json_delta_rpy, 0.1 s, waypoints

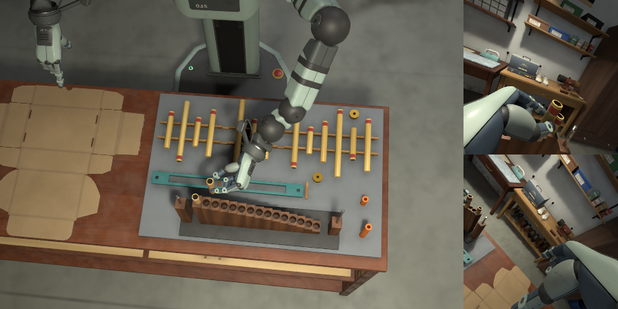R 488 -278 534, 0 0 -100, 100 0 0, 60, tips 13 -11 103, 13 88 104, 5 37 63, -9 34 56. L 662 56 272, 31 -91 -28, -95 -32 -3, 5, tips 13 -28 104, 13 -53 105, 6 -38 53, -9 -36 47. Base. Camera 1064 211 1664, -33 -8 -94, -10 99 -5

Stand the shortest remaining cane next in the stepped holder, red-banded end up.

{"right": {"position": {"x": 0.5, "y": -0.9, "z": -0.4}, "grip": 0.74, "thumb": {"thumb_x": -0.2, "thumb_y": 0.3, "thumb_z": 0.1}, "index": {"index_x": 0.8, "index_y": 1.4, "index_z": -0.1}, "middle": {"middle_x": 0.0, "middle_y": 0.0, "middle_z": -0.1}, "ring": {"ring_x": 0.0, "ring_y": 0.0, "ring_z": -0.1}}, "left": {"position": {"x": 24.1, "y": -8.0, "z": -4.6}, "rotation": {"roll": -1.4, "pitch": 0.9, "yaw": 1.3}, "grip": 0.00, "thumb": {"thumb_x": 0.9, "thumb_y": -9.5, "thumb_z": -2.8}, "index": {"index_x": 1.3, "index_y": 10.0, "index_z": -3.0}, "middle": {"middle_x": 0.0, "middle_y": 0.5, "middle_z": 0.7}, "ring": {"ring_x": 0.0, "ring_y": 0.4, "ring_z": 0.3}}, "base": {"forward": -0.1, "left": 0.2, "turn_left": 0.0}}
